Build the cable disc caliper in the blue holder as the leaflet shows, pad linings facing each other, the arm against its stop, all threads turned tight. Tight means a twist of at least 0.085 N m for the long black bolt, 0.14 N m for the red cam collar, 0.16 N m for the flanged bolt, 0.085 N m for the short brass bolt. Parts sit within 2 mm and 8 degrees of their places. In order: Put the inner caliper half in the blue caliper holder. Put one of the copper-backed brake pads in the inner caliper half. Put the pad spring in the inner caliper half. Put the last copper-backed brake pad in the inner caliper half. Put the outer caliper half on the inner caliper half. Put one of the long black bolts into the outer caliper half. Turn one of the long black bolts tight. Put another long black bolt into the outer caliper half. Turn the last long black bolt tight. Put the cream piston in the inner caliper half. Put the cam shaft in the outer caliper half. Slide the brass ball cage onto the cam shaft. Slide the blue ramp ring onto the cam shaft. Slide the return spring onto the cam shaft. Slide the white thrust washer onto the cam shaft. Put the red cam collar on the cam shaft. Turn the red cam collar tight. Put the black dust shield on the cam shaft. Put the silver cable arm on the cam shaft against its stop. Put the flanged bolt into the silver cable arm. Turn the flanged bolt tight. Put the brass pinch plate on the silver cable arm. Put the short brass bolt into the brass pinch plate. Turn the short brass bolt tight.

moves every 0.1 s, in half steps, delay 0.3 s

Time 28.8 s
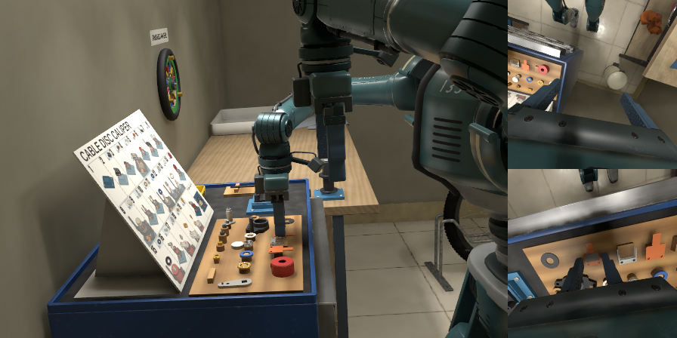C516 R503616537500600499497499400034e537555605 L520558442500600500501500400110e550515374

hold
hold
R500500500500500500466
hold
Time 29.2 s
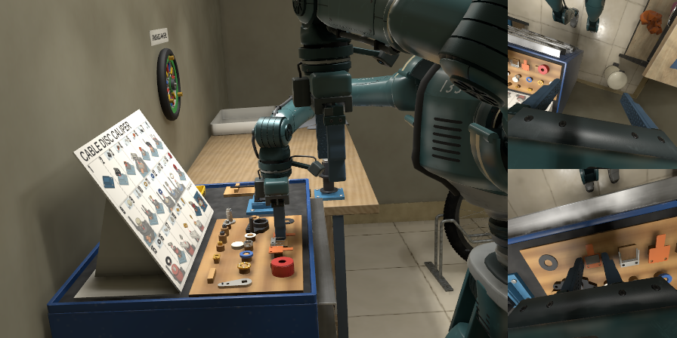C516 R503617536500600500497500400034e537556604 L520558442500600500501500400110e550515374

hold
hold
hold
hold
R500476500
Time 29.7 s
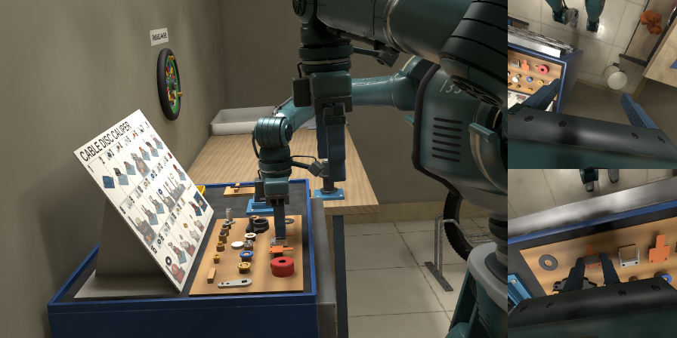C516 R503617536500600500497500400029e537556605 L520558442500600500501500400110e550515374

R498450501e501472504
R496434511
R496436529
R491460570
R486488608500502500500
